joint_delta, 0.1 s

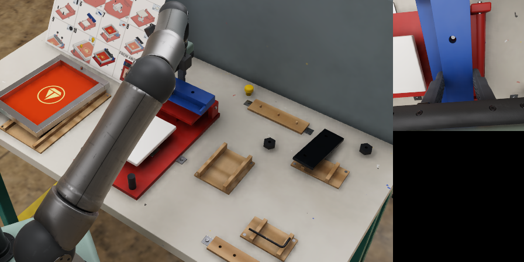R joints -22 50 44 71 -34 72 -57, 485 448 113, 0 0 -100, 85 53 0, 43. Torso joints 498. Base. Camera 78 -660 1121, 27 65 -71, 92 -39 0

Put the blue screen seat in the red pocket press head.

R500501499501499498501490 B500500500
